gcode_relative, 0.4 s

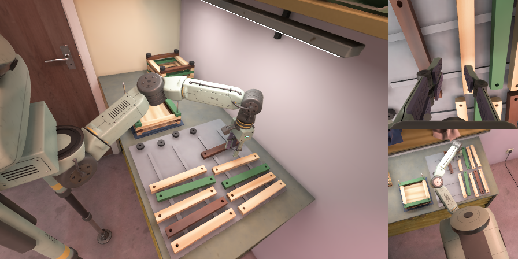R 800 -128 98, -1 1 -100, -20 -98 0, 37. Base. Camera 357 -448 674, 41 59 -69, 87 -49 10

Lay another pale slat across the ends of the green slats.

G91 G1 X20.6 Y-29.8 Z-18.4 A0.1 B0.0 C5.6 S37.2
